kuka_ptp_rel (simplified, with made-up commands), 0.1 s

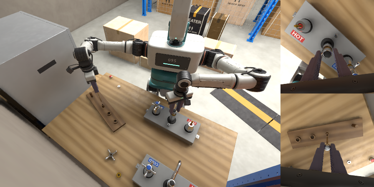R joints 109 76 -84 103 -79 113 -96, 385 -419 211, 0 0 -100, -81 -59 0, 17. L joints 112 27 -96 110 -70 88 -66, 380 72 156, 0 0 -100, 54 -84 0, 35. Torso joints 342. Base. Camera 859 17 870, -60 -19 -78, -27 96 -3

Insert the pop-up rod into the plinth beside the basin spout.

R: PTP_REL {A1 -0.01, A2 0.05, A3 -0.01, A4 -0.02, A5 -0.01, A6 -0.02, A7 -0.06}
R: GRIP(9.0)
L: PTP_REL {A1 -0.01, A2 -0.18, A3 -0.03, A4 -0.07, A5 -0.04, A6 -0.01, A7 0.21}
L: GRIP(18.9)
